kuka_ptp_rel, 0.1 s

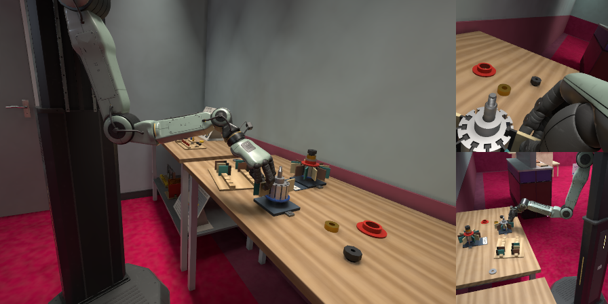R joints -45 8 96 -29 -67 67, 555 362 99, 18 30 -93, 96 -25 11, 0, tips 19 45 148, 30 65 150, 8 65 149, -13 52 67. Torso joints 768. Base. Camera 923 -235 372, -66 71 -24, 73 69 6

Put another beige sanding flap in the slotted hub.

PTP_REL {A1 -1.09, A2 0.15, A3 -0.83, A4 -2.41, A5 -0.72, A6 3.29}
GRIP(0.0)
